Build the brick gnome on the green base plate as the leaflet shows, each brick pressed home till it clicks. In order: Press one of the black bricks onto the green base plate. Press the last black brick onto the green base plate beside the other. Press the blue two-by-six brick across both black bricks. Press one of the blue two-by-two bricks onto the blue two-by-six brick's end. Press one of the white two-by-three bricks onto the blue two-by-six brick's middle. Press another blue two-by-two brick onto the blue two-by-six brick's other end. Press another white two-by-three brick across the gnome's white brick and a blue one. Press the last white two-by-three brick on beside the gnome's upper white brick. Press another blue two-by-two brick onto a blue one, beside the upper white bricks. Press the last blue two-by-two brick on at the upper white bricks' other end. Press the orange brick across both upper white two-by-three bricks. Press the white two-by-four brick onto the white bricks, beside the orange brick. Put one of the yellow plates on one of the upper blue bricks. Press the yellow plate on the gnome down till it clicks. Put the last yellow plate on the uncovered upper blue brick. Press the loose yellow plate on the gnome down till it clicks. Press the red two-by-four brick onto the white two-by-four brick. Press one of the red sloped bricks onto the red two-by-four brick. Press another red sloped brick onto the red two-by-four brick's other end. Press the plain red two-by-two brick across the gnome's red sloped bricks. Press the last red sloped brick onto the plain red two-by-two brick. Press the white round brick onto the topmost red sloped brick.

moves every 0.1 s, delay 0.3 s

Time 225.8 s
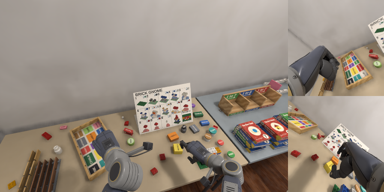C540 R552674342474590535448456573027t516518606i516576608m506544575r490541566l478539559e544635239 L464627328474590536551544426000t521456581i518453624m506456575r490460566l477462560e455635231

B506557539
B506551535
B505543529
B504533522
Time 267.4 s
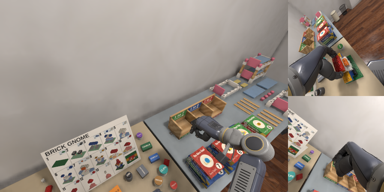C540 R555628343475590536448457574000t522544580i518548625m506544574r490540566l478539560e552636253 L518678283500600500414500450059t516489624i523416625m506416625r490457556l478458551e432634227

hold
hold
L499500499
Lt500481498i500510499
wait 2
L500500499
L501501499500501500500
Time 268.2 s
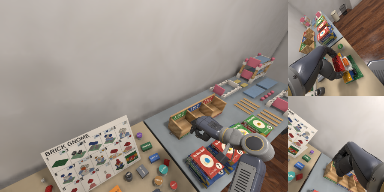C540 R555628343475590536448457574000t522544580i518548625m506544574r490540566l478539560e552636253 L518678283500600500414500450059t516489624i523416625m506416625r490457556l478458551e432634227

L501502500
L500503500
L500503499
L499503498500500501500
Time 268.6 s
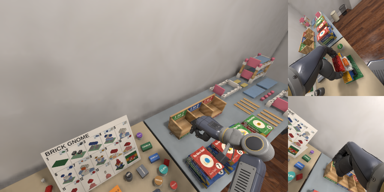C540 R555628343475590536448457574000t522544580i518548625m506544574r490540566l478539560e552636253 L518679283500600500413500450059t516489624i523416625m506416625r490457556l478458551e432634227

hold
hold
hold
L499500499
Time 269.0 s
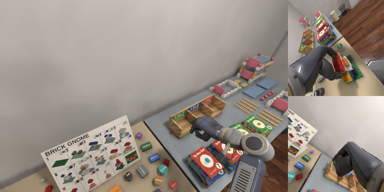C540 R555628343475590536448457574000t522544580i518548625m506544574r490540566l478539560e552636253 L518680283500600500413500450059t515489624i523416625m506416625r490457556l478458551e432634227

L499498499500500500500
L500498499
L501498498500499500500
L501500498
L500501499
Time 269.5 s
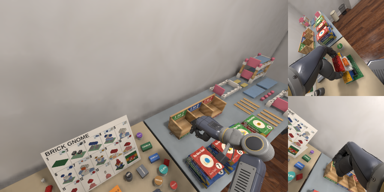C540 R555628343475590536448457574000t522544580i518548625m506544574r490540566l478539560e552636253 L518679283500600500413500450059t515489624i523416625m506416625r490457556l478458551e432634227

L499502499
L499502499
L499502499
hold
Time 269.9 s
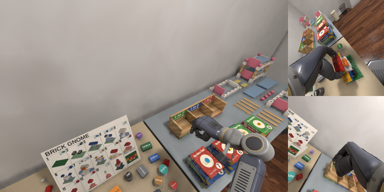C540 R555628343475590536448457574000t522544580i518548625m506544574r490540566l478539560e552636253 L519680283500600500414500450059t515489624i523416625m506416625r490457556l478458551e432634227

hold
L499504499t501470495i499515499m500514498r500500501
L499507499t503458489i499521497m500520495
L498508498500500501500t503457488i499522497
L497511498r500500499
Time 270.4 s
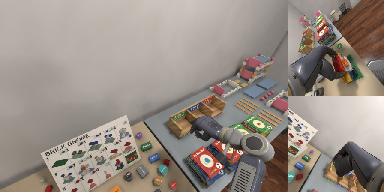C540 R555628343475590536448457574000t522544580i518548625m506544574r490540566l478539560e552636253 L519680283500600500414500450058t515489624i523416625m506416625r490457556l478458551e432634227

L496515497499500502500
L494518497498500503500
hold
L494516496
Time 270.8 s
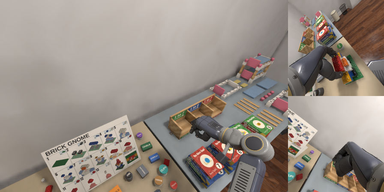C540 R555628343475590536448457574000t522544580i518548625m506544574r490540566l478539560e552636254 L519681283500600500414500449057t515489624i524417625m507417625r490457556l478458551e432634227

hold
L494515497499501503500
hold
hold
Ri500501500
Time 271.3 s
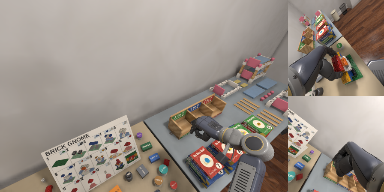C540 R555628343475590536448457574000t522544580i518548625m506544574r490540566l478539560e552636254 L519682283500600500414500449057t515489624i524417625m507416624r490457556l478458551e432634227

Rt499500508i499509503m500500504
Rt497492529i500527505m499505523
Rt495467542i502540503m499528544l501500500
Rt495449533i505541499m500551543
Rt497455514i506526497m501554525
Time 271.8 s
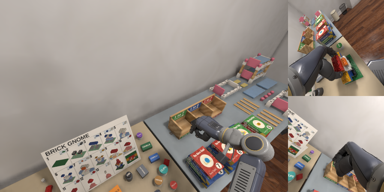C540 R555628343475590536448457574000t521544582i517550625m506544575r490540566l478539560e552636254 L519682283500600500414500449057t515489624i524417625m507416624r490457556l478458551e432634227

Rt499473499i505520495m502533505
Rm501516500
hold
Rm500503500
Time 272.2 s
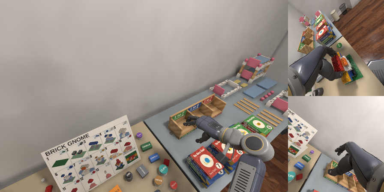C540 R555628343475590536448457574080t516498626i521595627m506590626r490540566l478539560e552636254 L519682283500600500414500450057t515489624i524417625m507416624r490457556l478458551e432634227

Rt499511502i500495500m500490500 L496511497499500502500t502476496i499512499m499511498
Rt500517502i500491500m500488500 L498504498500500501500t500498500i500501500m500501500
Rt500516501i500493499m500488500 L499500499500501500500t500501500i500499500m500499500
Rt500510500i500497498m500488500 L500500500t500502500i500498500m500498500
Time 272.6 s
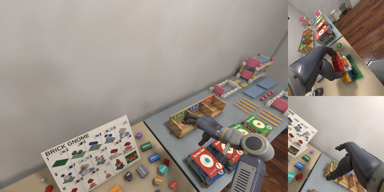C540 R555628343475590536448457574096t515488623i524601626m506606626r490540566l478539560e552636254 L519682283500600500414500450057t515489624i524417625m507416624r490457556l478458551e432634227

Rt500510500i500494499m500488500 L500500499500500500500t500503500i500497500m500497500
Rt500506500i500489500m500488500 Lt500508499i500494500m500493500r500501502l500500501
R499502498500502500500t500504500i500489500m500495500 L499495499t500510500i500493500m500493501r500501504l501502503
R497508499499506499500t500502500i500496500m500496500 L499485499t500505500i500497500m500497501l501502506
